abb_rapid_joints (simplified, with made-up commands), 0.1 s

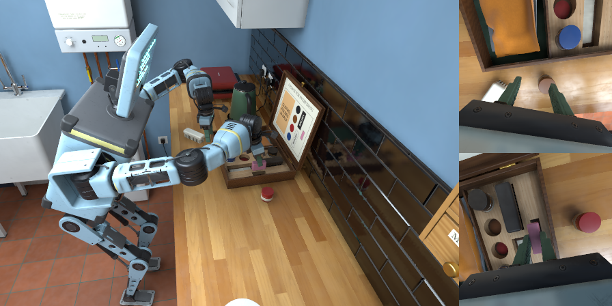R joints 127 3 -91 56 -92 82 -138, 658 2 98, 26 7 -96, 20 -98 -1, 20. L joints 139 44 -96 119 -78 88 -114, 439 171 113, 10 -2 -99, -15 -99 0, 57. Torso joints 397. Base. Camera 482 -946 885, 4 79 -62, 100 -2 3
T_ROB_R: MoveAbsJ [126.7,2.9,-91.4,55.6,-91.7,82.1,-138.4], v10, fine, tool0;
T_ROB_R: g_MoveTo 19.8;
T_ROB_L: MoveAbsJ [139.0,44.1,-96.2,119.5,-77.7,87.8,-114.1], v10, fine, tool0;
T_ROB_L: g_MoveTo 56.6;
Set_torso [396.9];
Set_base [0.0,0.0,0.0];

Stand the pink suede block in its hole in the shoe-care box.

T_ROB_R: MoveAbsJ [124.8,2.3,-92.2,54.6,-92.9,79.9,-138.9], v150, fine, tool0;
T_ROB_R: g_MoveTo 12.0;
T_ROB_L: MoveAbsJ [138.9,44.4,-95.8,120.1,-76.7,88.2,-114.1], v80, fine, tool0;
